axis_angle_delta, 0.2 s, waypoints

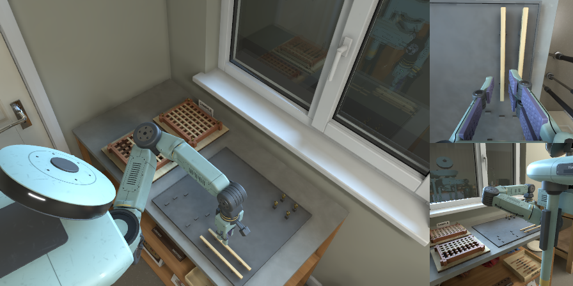R 556 -110 95, 0 0 -100, -99 -14 0, 26. Base. Camera 141 -542 1250, 41 52 -75, 81 -58 4

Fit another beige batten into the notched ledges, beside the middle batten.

position: 0.4 -4.4 -1.3; rotation: -0.94 -0.33 -0.05 0.3
base: 0.0 0.0 0.0
